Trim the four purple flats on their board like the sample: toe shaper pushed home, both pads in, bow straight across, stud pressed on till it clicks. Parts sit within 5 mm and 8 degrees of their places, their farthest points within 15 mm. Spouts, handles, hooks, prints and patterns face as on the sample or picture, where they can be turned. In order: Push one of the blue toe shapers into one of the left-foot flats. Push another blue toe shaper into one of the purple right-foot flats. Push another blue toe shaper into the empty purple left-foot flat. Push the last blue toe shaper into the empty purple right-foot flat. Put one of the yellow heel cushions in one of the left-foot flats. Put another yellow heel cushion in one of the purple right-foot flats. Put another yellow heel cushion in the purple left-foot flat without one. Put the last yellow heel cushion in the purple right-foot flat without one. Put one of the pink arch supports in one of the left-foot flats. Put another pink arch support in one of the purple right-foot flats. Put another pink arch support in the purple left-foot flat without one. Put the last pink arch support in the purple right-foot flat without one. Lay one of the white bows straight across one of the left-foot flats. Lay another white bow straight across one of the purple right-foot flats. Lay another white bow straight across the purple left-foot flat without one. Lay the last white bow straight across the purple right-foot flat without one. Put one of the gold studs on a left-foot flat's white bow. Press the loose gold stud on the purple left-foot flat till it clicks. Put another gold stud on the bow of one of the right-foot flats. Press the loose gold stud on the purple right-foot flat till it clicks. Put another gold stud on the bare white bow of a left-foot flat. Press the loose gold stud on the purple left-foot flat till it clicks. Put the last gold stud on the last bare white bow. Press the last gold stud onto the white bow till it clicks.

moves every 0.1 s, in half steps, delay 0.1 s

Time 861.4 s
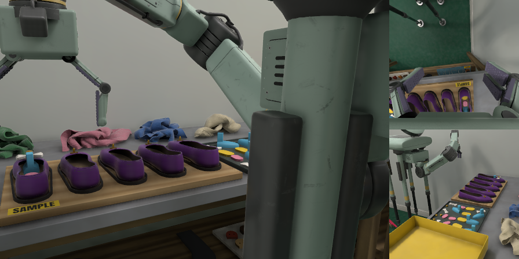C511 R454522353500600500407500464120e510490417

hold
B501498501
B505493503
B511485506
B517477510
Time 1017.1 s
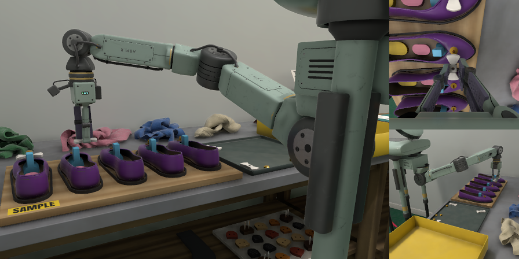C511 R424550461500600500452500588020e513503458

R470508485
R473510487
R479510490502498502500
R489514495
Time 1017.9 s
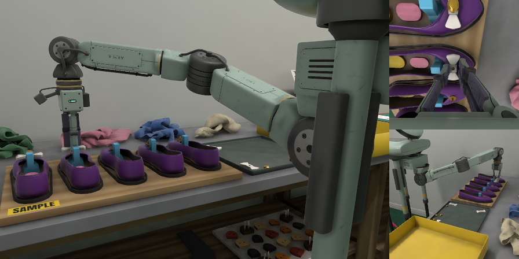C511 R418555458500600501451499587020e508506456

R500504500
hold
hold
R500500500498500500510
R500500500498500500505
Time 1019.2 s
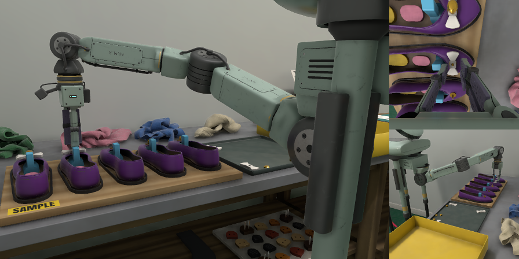C511 R420550459500600500452500588031e510503456

R575488549500522498500
R590500560500526498500
R594500561500528500500
R598500561500528500500
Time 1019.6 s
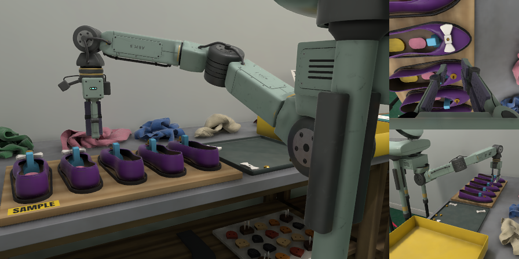C511 R435547470500600500467500594031e527500465

R598502563500528498500
R594502561500528498500
R596502563500530498500e589510526
R598502563498530500500e589518524
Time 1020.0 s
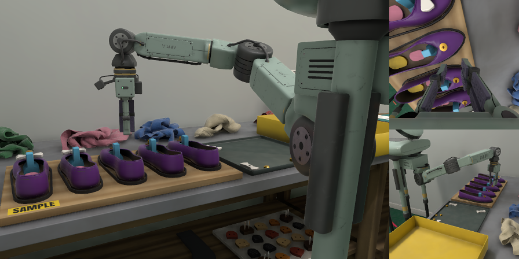C511 R455547482500600501487499599031e546499471

R598502563498528500500e586512516
R596502563500528498500
R596500561500528498500
R596504561500528498500
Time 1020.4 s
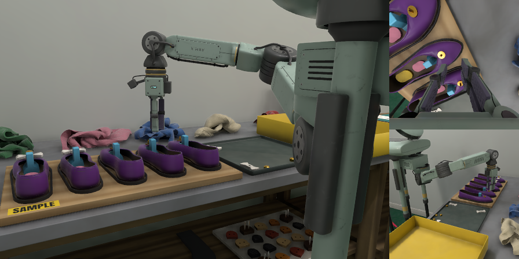C511 R475548495500600500508500600031e564500473

R596506561500528500500
R596510563500528500500
R596514563500528498500
R592524560500528498500
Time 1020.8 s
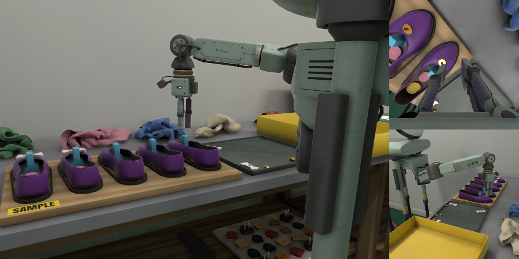C511 R495549508499600500527500596031e579501472

R590532558500528498500
R577538545500524500500
R559540529500516500500
R539540512502510500500
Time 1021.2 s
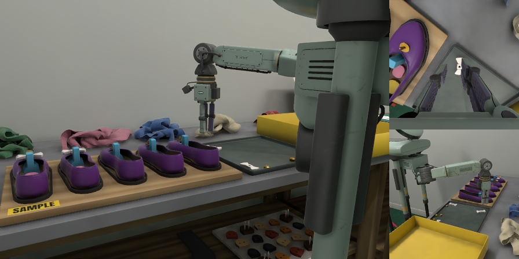C511 R512556518500600500544500590031e590505470

R522536502
R510522497
hold
hold
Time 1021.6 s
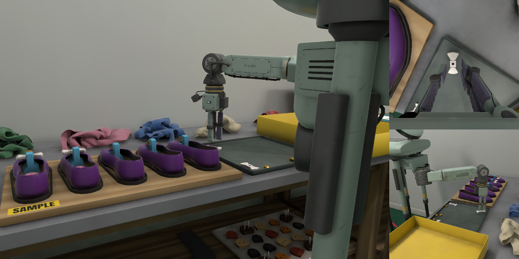C511 R517562519500600500547500588031e593507470

hold
hold
R500512500
R502524500
R502530500
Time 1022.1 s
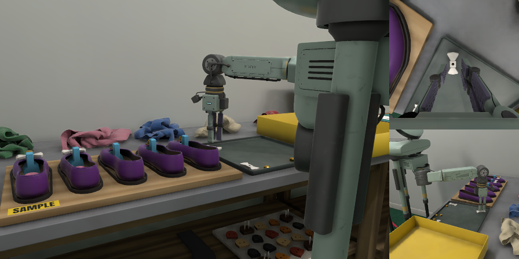C511 R517564519500600501547500588031e593508470

R502528500
R500522500
R500516500500500500486
hold
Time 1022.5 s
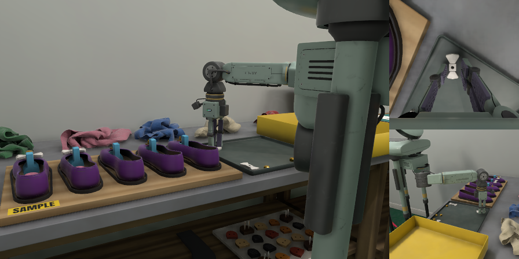C511 R517569519500600500547500588030e594510470

R500504500
hold
hold
hold
R500502500500500500496
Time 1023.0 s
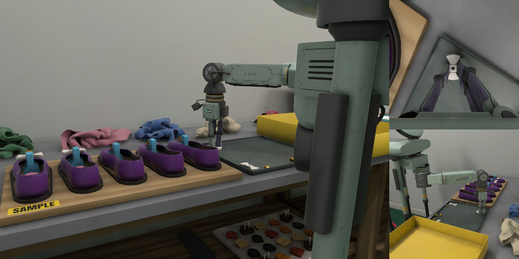C511 R517569519500600500547500588020e594510470

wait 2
R500484498
R496466496500498500500
R481446488500490500500
R462438478500482500500
R442434463500472498500
